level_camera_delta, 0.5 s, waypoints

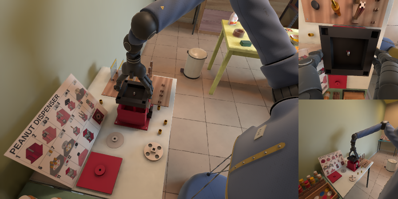R -45 597 599, 0 100 0, 98 0 -19, 144, tips 0 -84 177, 15 83 179, -15 83 179. Base. Camera 788, 4 74 67, 100 -5 0

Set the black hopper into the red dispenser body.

R499512499500500500485t500525505i500480504m500480504 B500500500
